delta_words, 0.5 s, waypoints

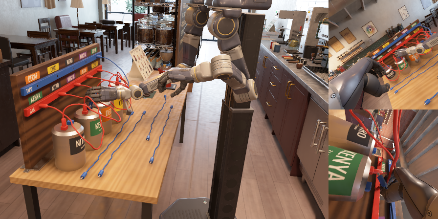R -352 488 1304, -96 21 17, -23 -32 -92, 0, tips 18 48 117, 21 59 123, 4 62 123, -13 63 122, -28 65 109. L 31 336 1025, -40 88 26, 83 47 -31, 27, tips 15 -26 124, 21 -67 125, 4 -68 125, -13 -68 121, -27 -70 109. Base. Camera 734, 2 37 93, 100 -4 0

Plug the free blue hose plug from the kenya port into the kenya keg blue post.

R left 1 up 5 away 2 tipnear 15 cw 3 tipright 2 open 11t498487506i500503502m500499501r500495500l500495500 L right 0 tipaway 0 open 1t500500500m500500500r500500500l500500500 B500500500
